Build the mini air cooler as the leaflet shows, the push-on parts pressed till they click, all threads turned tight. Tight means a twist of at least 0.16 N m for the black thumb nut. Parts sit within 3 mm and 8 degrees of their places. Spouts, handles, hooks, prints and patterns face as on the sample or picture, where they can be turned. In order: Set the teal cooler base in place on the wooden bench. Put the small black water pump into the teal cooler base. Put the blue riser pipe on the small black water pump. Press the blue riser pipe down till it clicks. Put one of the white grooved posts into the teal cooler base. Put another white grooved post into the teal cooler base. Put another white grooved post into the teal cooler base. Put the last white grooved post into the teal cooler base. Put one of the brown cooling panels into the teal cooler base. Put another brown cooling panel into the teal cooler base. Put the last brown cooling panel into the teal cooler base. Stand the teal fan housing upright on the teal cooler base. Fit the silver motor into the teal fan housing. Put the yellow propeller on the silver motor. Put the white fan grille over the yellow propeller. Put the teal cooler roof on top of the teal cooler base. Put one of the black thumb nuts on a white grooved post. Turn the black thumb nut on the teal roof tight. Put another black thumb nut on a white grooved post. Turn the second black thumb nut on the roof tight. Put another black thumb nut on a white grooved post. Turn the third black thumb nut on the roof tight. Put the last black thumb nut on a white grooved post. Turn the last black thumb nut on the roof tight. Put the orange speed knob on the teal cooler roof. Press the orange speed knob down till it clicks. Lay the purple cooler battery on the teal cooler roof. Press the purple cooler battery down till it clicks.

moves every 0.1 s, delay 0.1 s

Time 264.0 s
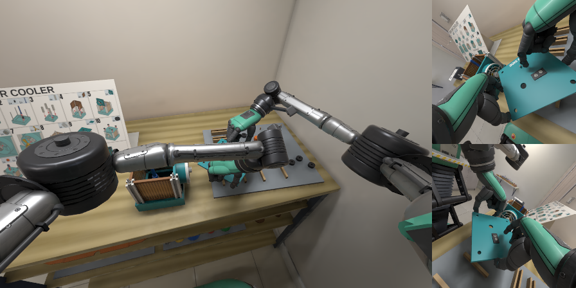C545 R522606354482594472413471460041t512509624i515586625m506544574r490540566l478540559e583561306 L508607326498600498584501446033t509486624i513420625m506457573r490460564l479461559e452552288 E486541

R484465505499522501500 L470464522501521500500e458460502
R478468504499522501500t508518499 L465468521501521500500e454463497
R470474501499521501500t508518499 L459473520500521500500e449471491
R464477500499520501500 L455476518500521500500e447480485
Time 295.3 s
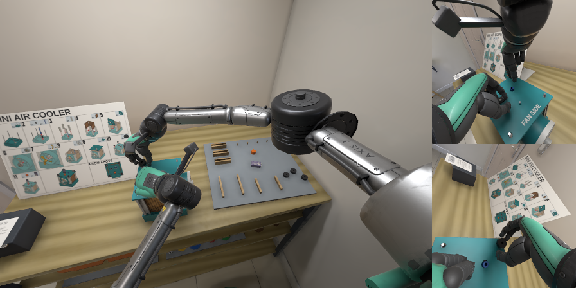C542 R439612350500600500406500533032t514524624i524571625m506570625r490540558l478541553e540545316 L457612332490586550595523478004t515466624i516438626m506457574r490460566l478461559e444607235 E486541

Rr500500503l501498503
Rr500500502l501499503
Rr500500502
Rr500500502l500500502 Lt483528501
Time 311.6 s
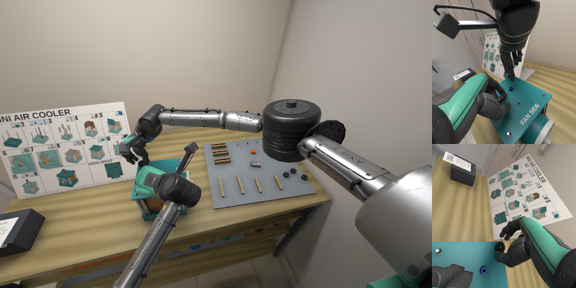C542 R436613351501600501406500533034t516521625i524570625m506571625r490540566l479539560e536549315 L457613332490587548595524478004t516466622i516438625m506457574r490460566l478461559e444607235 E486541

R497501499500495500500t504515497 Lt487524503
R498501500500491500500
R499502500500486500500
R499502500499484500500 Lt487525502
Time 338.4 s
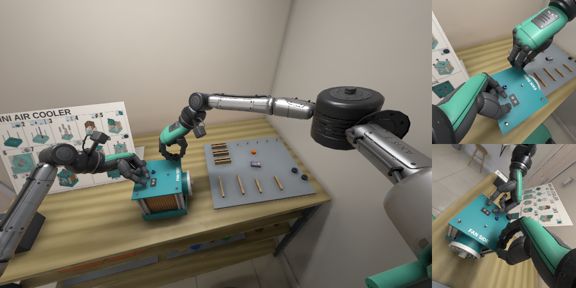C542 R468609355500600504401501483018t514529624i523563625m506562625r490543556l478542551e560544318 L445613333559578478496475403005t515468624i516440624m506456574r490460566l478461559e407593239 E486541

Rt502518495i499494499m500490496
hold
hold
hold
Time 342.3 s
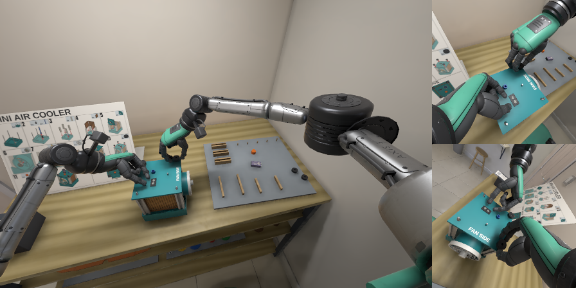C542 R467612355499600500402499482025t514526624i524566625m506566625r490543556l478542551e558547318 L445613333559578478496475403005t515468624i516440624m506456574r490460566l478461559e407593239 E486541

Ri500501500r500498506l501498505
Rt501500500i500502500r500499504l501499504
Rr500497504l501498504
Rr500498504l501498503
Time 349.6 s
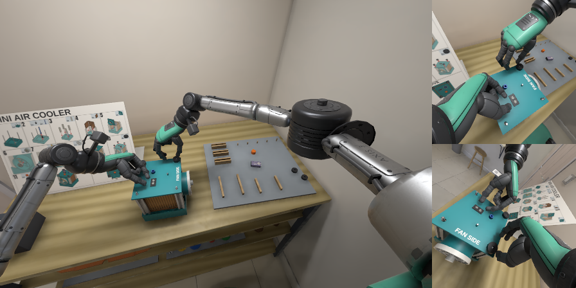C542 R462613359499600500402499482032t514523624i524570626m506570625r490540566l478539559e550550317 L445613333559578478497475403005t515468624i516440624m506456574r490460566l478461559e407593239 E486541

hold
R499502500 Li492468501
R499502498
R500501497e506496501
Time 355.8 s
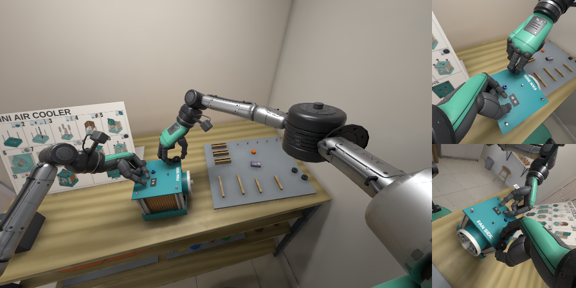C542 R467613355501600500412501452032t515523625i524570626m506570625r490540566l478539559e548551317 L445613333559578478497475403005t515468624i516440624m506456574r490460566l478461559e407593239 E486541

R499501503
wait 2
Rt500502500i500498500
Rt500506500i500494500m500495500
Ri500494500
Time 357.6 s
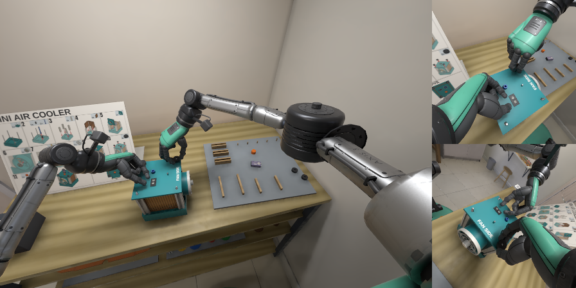C542 R467613355501600501413501451018t515529624i524561625m506562625r490540561l479540555e547551317 L445613333559578478497475403005t515468624i516440624m506456574r490460566l478461559e407593239 E486541

Ri498488496r500501497l500501498
R498501502499502500500
R498502502500512500500e515496502
R499501502500523500500t503525492i497488496m500490496r500501499l500501499
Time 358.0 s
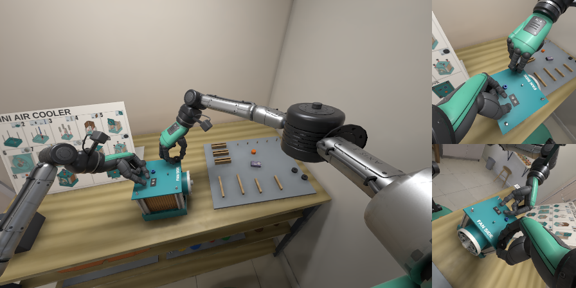C542 R467613355501600500412501452018t515528624i524560625m506562625r490541557l479541552e547551317 L445613333559578478497475403005t515468624i516440624m506456574r490460566l478461559e407593239 E486541

R499501502500529500500t504528489i497487495m500489495
R499502503500530500500t505531488i497486494m500487494r499501499 Li492467501
R498501504500530500500t507532487i497486494m499486493r499501499e522486502
R498501504500529500500t508532487m499485493e517482502
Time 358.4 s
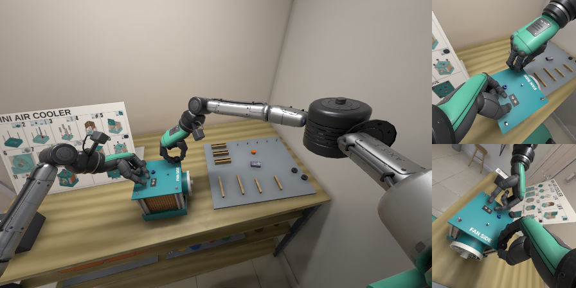C542 R467614355501600501401501489017t511529624i524559625m507563625r490542557l478542551e558549318 L445613333559578478497475403005t515468624i516440624m506456574r490460566l478461559e407593240 E486541

R498501504500522500500t510532487r500501499e511485501
R499501504500515500500e505489501
R499501504500511500500
R499501504500511500500
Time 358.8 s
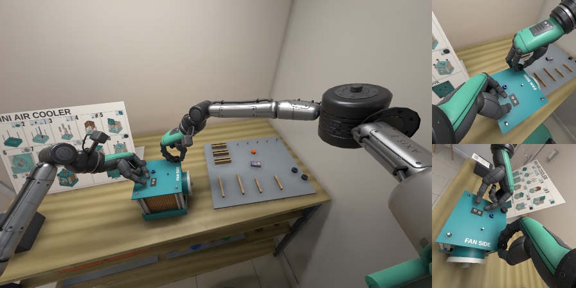C542 R467613354501600500401501516017t511529624i524559625m507563625r490543556l478542551e563543318 L445613333559578478497475403005t515468624i516440624m506456574r490460566l478461559e407593240 E486541

R499501504500510500500
R499501504499510500500t512532487
R499501504499510499500
R499502503500497500500
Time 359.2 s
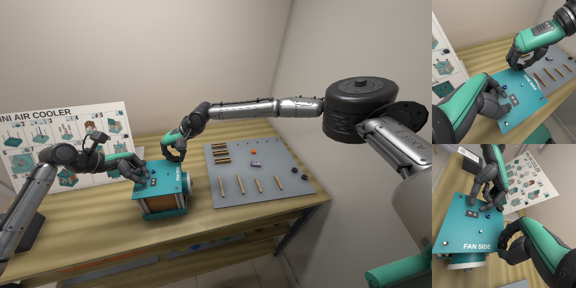C542 R467613354501600500404500528017t511529624i524559625m507563625r490543556l478542551e564540318 L445613333559578478497475403005t515468624i516440624m506456574r490460566l478461559e407593240 E486541

hold
hold
hold
Rt512532487m499484493
R498501503500503500500
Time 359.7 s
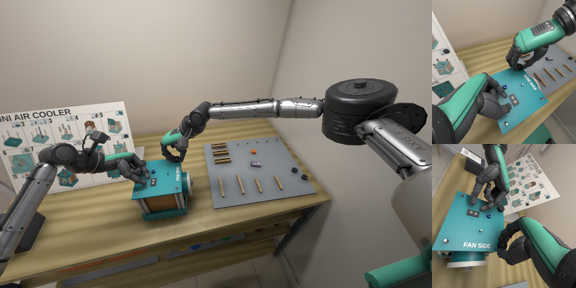C542 R467613355500600501403500525017t513529624i524560625m507563625r490543556l478542551e564541318 L445613333559578478497475403005t515468624i516440624m506456574r490460566l478461559e407593240 E486541

R498501503500507499500
R498501503500510499500
R498501504500511500500
R499501504500514500500
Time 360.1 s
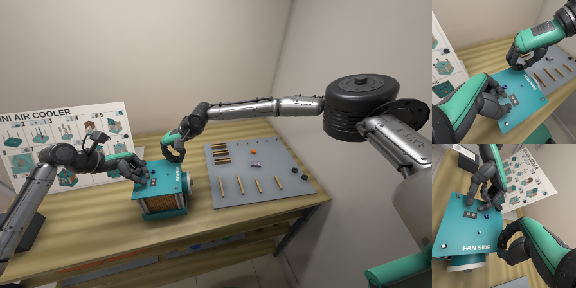C542 R467613355501600501406501534017t513529624i524560625m507563625r490543556l478542551e564539318 L445613333559578478497475403005t515468624i516440624m506456574r490460566l478461559e407593240 E486541

R499501504499519500500
R498501504500518500500
R498501504500511500500t513532486i497485494m498484492e498493500
Re498495500
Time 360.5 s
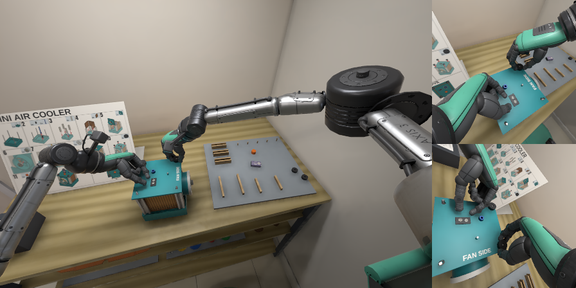C542 R467613355501600501415500553017t511529624i524559625m507563625r490543556l478542551e563536318 L445613333559578478497475403005t515468624i516440624m506456574r490460566l478461559e407593240 E486541

Rt516532486
hold
R499502503500500500500
hold
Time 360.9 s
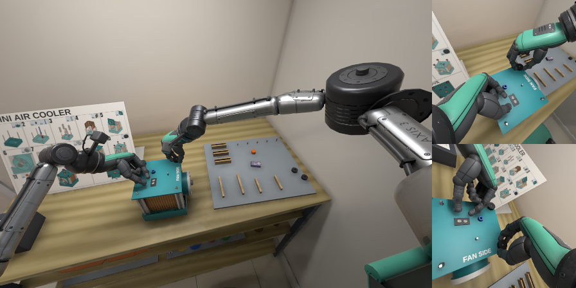C542 R467613355501600501416500554016t513529624i524559625m505563625r490543556l478542551e563535318 L445613333559578478497475403005t515468624i516440624m506456574r490460566l478461559e407593240 E486541

hold
hold
R499502503500500500500
hold
hold
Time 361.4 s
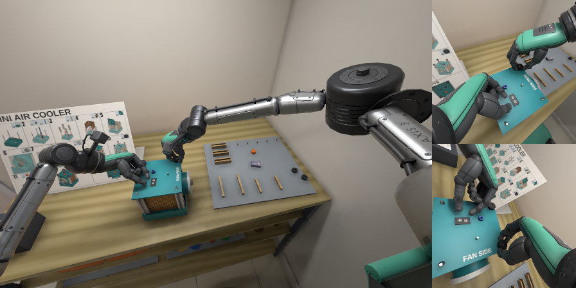C542 R467613355501600502415500552016t513530624i524559625m505563625r490543556l478542551e563535318 L445613333559578478497475403005t515468624i516440624m506456574r490460566l478461559e407593240 E486541

hold
Rt514531487m500485493
Rt507515496i498493498m500493497
Rt500499500i500501500m500499500
Rm500501500
R499502503t501499500i500502500m500501500
Rt502499500i500502500m500502500
Rt502497500i500503500m500503500
Rt502494500i500509500m500506500r500499502l500500502
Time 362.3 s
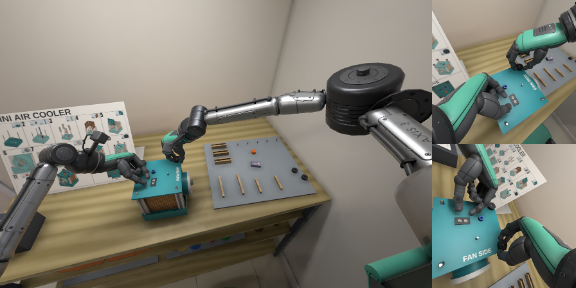C542 R467613355501600502415500553022t512527624i524562625m505565625r490543556l478542551e563535318 L445613333559578478496475403005t515468624i516440624m506456574r490460566l478461559e407593240 E486541

Rt502496500i499508500m501504500r500498506l501498505
Rt501499500i499505500r500499504l500499503
Rl501498505
R498498503r500500502 Li493468501
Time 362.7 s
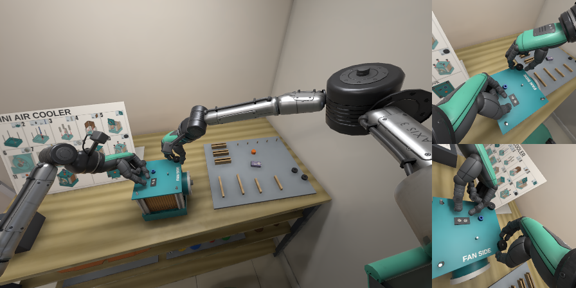C542 R467614355501600502415500553033t514522624i524570625m506570625r490541561l478540555e563535318 L445613333559578478496475403005t515468624i516440624m506456574r490460566l478461559e407593239 E486541

R498494503499501499500
R499490503r500500502l500500502
R499490503499501500500r500500502
R499492503r500500502
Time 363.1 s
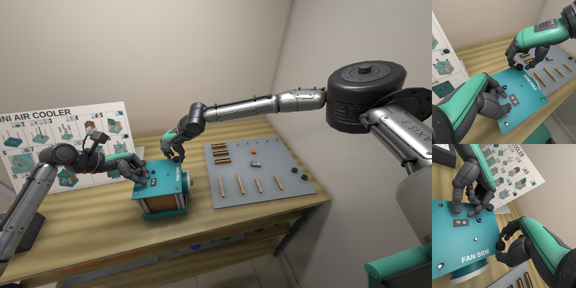C542 R467611355501600501416501554032t515523624i524570625m506570625r490541563l479539558e563534318 L445613333559578478496475403005t515468624i516440624m506456574r490460566l478461559e407593239 E486541

Rr500500502
hold
Rr500499501
Rr500499501
Li493469502
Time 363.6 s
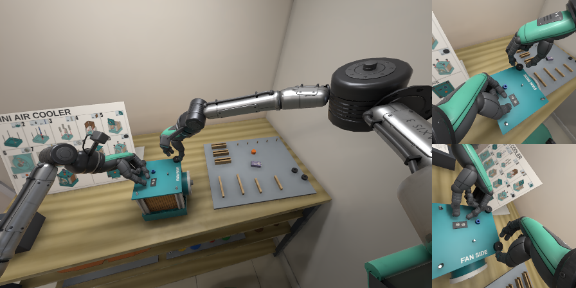C542 R467609355501600501416500554032t515523624i524570625m506570625r490540566l478539559e564533318 L445613333559578478497475403005t515468624i516440624m506456574r490460566l478461559e407593239 E486541

R501500503500501499500
R504500505500503499500t500498500i500502500m500503500
R511500508500507500500
R519502511499512500500i500502500m500502500
R527505514499516500500
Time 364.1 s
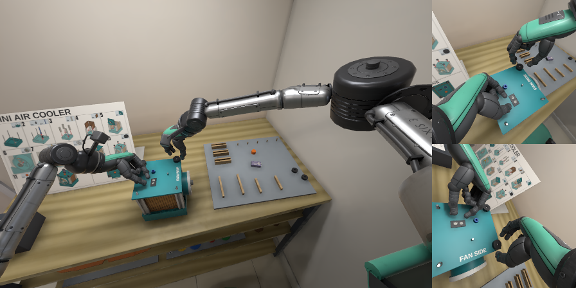C542 R469608356501600501418500558035t514522624i524572625m506573625r490540566l478539559e565533318 L446613333559577478496475403005t515468624i516440624m506456574r490460566l478461559e407593239 E486541

R532509517500519500500e519497496
R535511517500520500500
R535510518500521500500
R536511518499521499500
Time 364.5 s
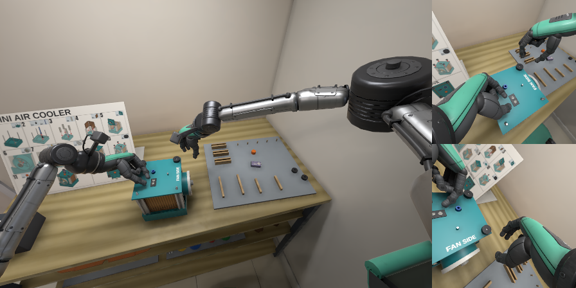C542 R482611361501600501435500576037t514521624i524573625m506573625r490540566l478539559e573532317 L445613333559578477497475403005t515468624i516440624m506456574r490460566l478461559e407593239 E486541

R536511518500521499500 Li493470502
R536512517500521499500
R535511517500521499500e512503496
R535511518499521500500e511503496
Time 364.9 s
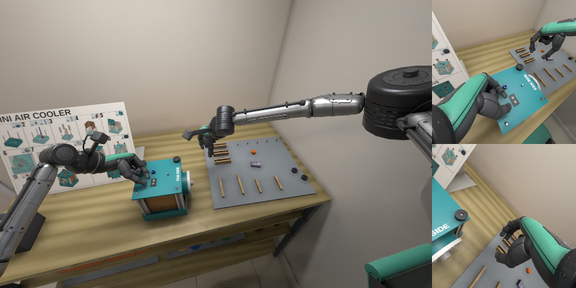C542 R496615367501600501460500592037t514521624i524573625m506573625r490540566l478539559e580535315 L445613333559578478497475403005t515468624i516440624m506456574r490460566l478461559e407593239 E486541

R535511518500521500500e510504496
R535511518500521500500e509504496 Li493469502
R535511517500521499500
R535511517499521499500
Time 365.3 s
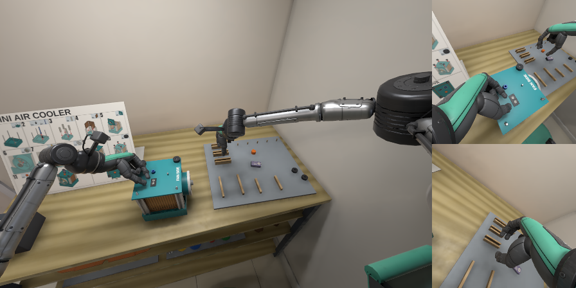C542 R509618373501600500484500599037t514521624i524573625m506573625r490540566l478539559e584537313 L445613333559578478497475403005t515468624i516440624m506456574r490460566l478461559e407593239 E486541

R536511516500521499500 Li493468501
R536511512500521499500
R537511507500521499500e507503497 Li492468501
R537511502500521500500e510501495 Li492467501
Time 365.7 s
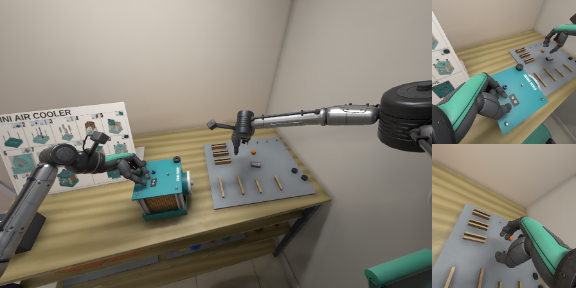C542 R526622379501600500517500599037t514521624i524573625m506573625r490540566l478539559e587539312 L445613333559578478497475403005t515468624i516440625m506456574r490460566l478461559e407593239 E486541

R538511499500520500500
R537510497499520500500
R538511496499521499500 Li492466501
R538511497500521499500
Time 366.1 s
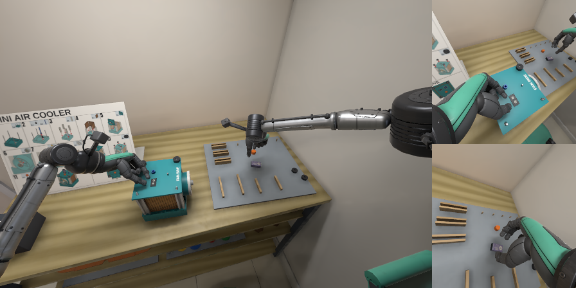C542 R541626378501600500544500590037t514521624i524573625m506573625r490540566l478539559e591540309 L445613333559578478497475403005t515468624i516440625m506456574r490460566l478461559e407593239 E486541

R538511497500521499500
R538511497499521500500e508502495 Li492465500
R538510497499521500500e508501495 Li492466500
R538511497500521499500e507502495
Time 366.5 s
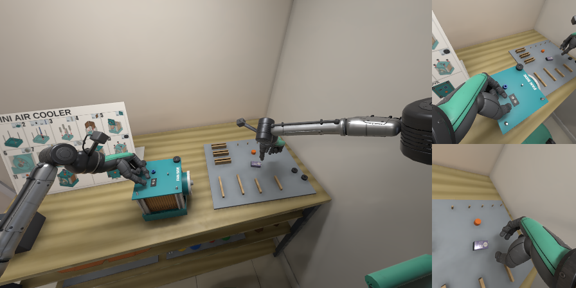C542 R557630376501600500569499573037t514521624i524573625m506573625r490540566l478539559e595542307 L445613333559578478496475403005t515468624i516440625m506456574r490460566l478461559e407593240 E486541

R538511497500521499500
R538510497499521499500
R538511496499521500500
R537511497500520500500
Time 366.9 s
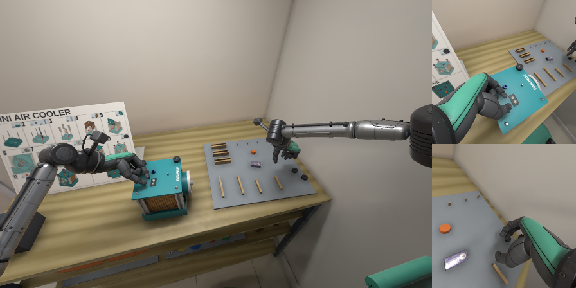C542 R573633374501600500587499550037t514521624i524573625m506573625r490540566l478539559e598544305 L445613333559578478496475403005t515468624i516440625m506456574r490460566l478461559e407593239 E486541

R536513497500519500500
R529515498499516499500
R522517499499512499500
R512515501500507500500
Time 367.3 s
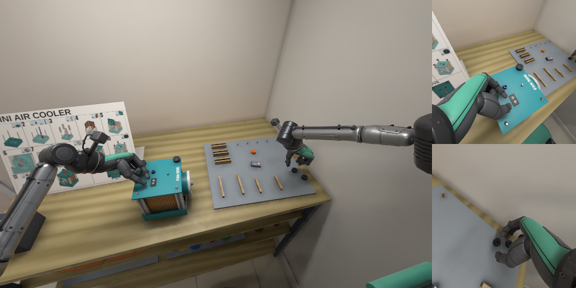C542 R586637372501600500596499528037t514521624i524573625m506573625r490540566l478539559e600546303 L445613333559578478497475403005t515468624i516440625m506456574r490460566l478461559e407593239 E486541

R505512501500504500500e495502504
R501507502e496500503
R499503502
hold
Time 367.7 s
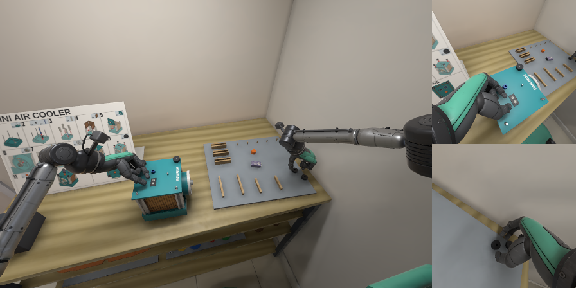C542 R591642371501600499598499518037t514521624i524573625m506573625r490540566l478539559e598548304 L445613333559578478497475403005t515468624i516440625m506456574r490460566l478461559e407593239 E486541

hold
hold
R499503503
R499505504
R500508504
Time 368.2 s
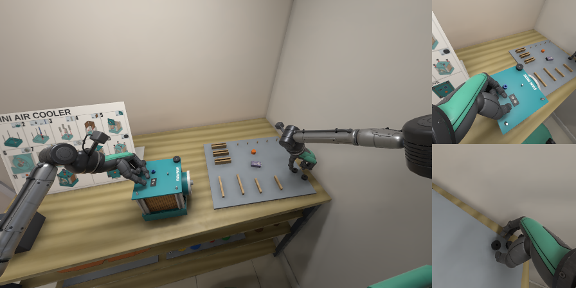C542 R591643371501600499598499518037t514521624i524573625m506573625r490540566l478539559e598548304 L445613333559578478497475403005t515468624i516440625m506456574r490460566l478461559e407593239 E486541

R500510504
R500511503
R499510503
R499508503
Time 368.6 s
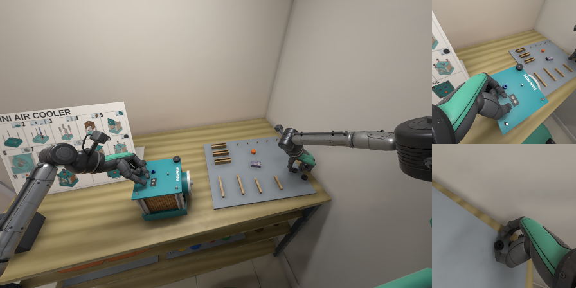C542 R591646372501600499598499518037t514521624i524573625m506573625r490540566l478539559e596550305 L445613333559578478497475403005t515468624i516440625m506456574r490460566l478461559e407593239 E486541

R499506502
hold
hold
Rt501503500i500498500m500497500
R499501503500500500500t501505500i500495500m500495500
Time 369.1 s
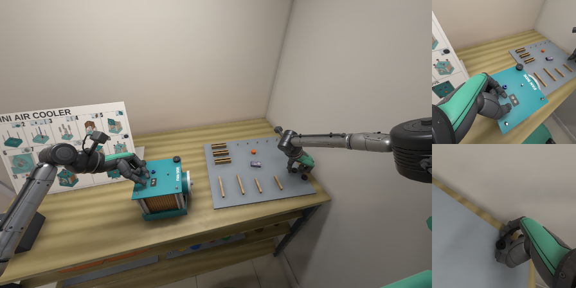C542 R591648372501600499598499519036t514521624i524573625m506573625r490540566l478539559e596551305 L445613333559578478497475403005t515468624i516440625m506456574r490460566l478461559e407593239 E486541

Rm500495500
Rt500504500i500495500m500495500
Rt500504500i500495500m500495500
Ri500495500m500495500
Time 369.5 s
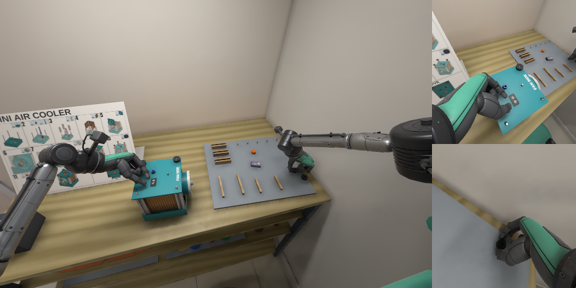C542 R591648372501600500598499519025t515527624i524567625m506566625r490540566l478539559e595551305 L445613333559578478497475403005t515468624i516440625m506456574r490460566l478461559e407593239 E486541

Rt500504500i500495500m500495500
Rt500501500i500499500m500499500
Rt500508498i500498499m500498498r500500499l500500499
Rt501515496i499495498m500495497r500500497l501500497
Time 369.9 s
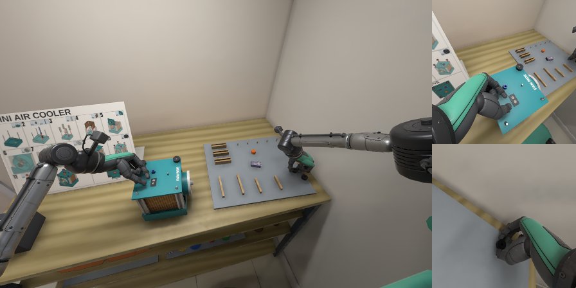C542 R591648372501600500598499519021t515527625i524564626m506564626r490540566l478539559e596551305 L445613333559578478497475403005t515468624i516440625m506456574r490460566l478461559e407593239 E486541

R499500502t502518495i499492498m500492497
R499495502t502516495i499492498r500500497l501501497
R499489502t502516495i498491497m500491497r500500497
R499486502i498491497r500500497l500500498
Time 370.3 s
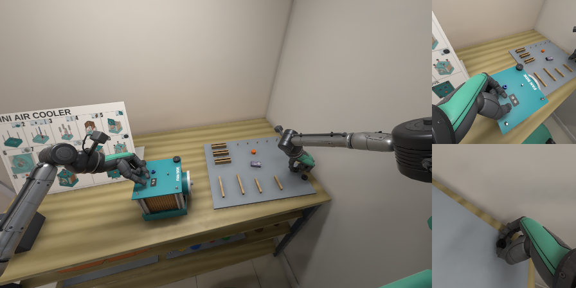C542 R591647372501600500598499518018t515530624i524564625m506564625r490540562l479540556e596551305 L445613333559578478496475403005t515468624i516440625m506456574r490460566l478461559e407593239 E486541

R499487502r500500497l500500498
R499491502
Rr500501497l500501498
R499501502
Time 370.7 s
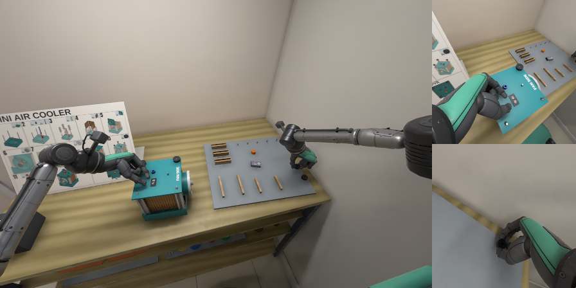C542 R591642372501600500598499518018t515530624i524563625m507563625r490540559l479540554e598548304 L445613333559578478497475403005t515468624i516440625m506456574r490460566l478461559e407593240 E486541

hold
Rr500501499l500501498
R497501502500499500500
R494500502500497500500
R488498501500493500500r499501499
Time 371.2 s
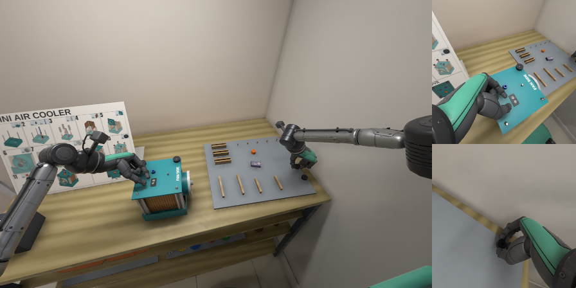C542 R591642372501600500598499519018t515530624i524563625m507563625r490541557l478542551e598548304 L445613333559578478497475403005t515468624i516440625m506456574r490460566l478461559e407593239 E486541

R481495500500489500500
R473493500500486500500e502492500
R468492499500483500500
R464491499499480500500
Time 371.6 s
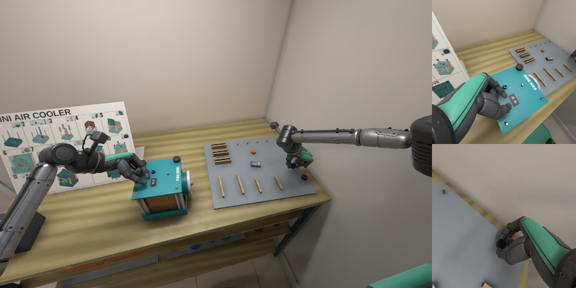C542 R585640371501600500595499532018t515530624i524563625m507563625r490542556l478542551e600546303 L445613333559578478497475403005t515468624i516440625m506456574r490460566l478461559e407593239 E486541

R464491498499479500500
R464491499500480500500
R464491499500480500500
R463491499500480500500e499492502
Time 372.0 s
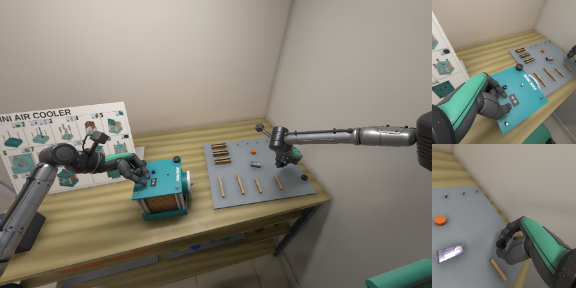C542 R571636369501600500582499557018t515530624i524563625m507563625r490542556l478542551e600544303 L445613333559578478496475403005t515468624i516440625m506456574r490460566l478461559e407593240 E486541

R463491499500480501500
R464491499500480501500
R464491499499480500500
R464491499500479500500
